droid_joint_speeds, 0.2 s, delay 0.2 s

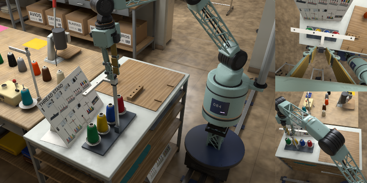R joints 32 37 58 5 89 56, 792 -434 411, 0 11 -99, -100 -3 0, 42. Torso joints 67. Camera 1784 256 1155, -71 -40 -58, -48 88 0

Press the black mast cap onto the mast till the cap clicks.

[-0.10, -0.27, 0.17, -0.17, -0.01, 0.10, 0.76, 0.000]
